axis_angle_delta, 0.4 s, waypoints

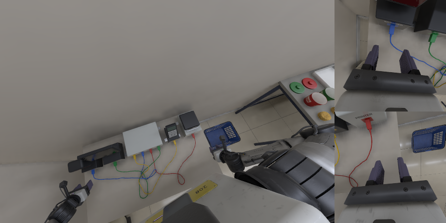R 96 -314 161, 42 -6 -91, -16 -99 0, 36. L 289 496 132, 45 -7 -89, -15 -99 0, 53. Camera 209 -26 925, 32 -17 -93, -47 -88 0

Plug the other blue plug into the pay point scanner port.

right position: -0.1 -0.1 0.0; rotation: -0.32 -0.93 -0.20 0.2
left position: -6.3 0.9 4.0; rotation: -0.47 -0.82 -0.31 1.0; gripper: 6.0
